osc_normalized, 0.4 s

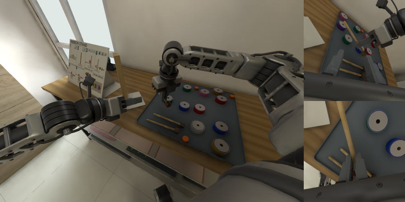R 434 -226 105, 13 0 -99, 5 -100 1, 7. L 409 -82 161, 36 -87 -35, -72 -49 49, 46. Base. Head -23 42. Camera 117 -33 415, 69 -29 -67, -39 -92 0

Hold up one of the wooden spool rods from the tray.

[0.080, 0.118, 0.141, 0.074, -0.109, -0.442, 1.00, 0.000, 0.000, 0.000, 0.000, 0.000, 0.000, 0.17, 0.000, 0.000, 0.000, 0.000, 0.000]
